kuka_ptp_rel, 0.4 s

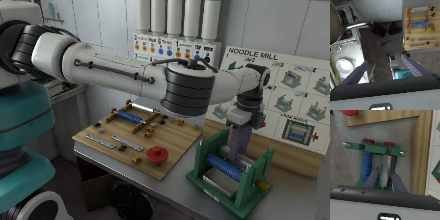R joints 51 82 -60 73 -92 80 -82, 391 -616 105, 0 0 -100, 95 -31 0, 44. L joints 132 55 -95 116 -54 105 -115, 331 230 406, 0 0 -100, 0 -100 0, 128. Torso joints 401. Base. Camera -250 -695 578, 77 42 -47, 49 -87 2

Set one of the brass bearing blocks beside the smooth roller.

R: PTP_REL {A1 5.88, A2 2.15, A3 4.67, A4 4.81, A5 -1.13, A6 10.60, A7 5.28}
R: GRIP(41.2)
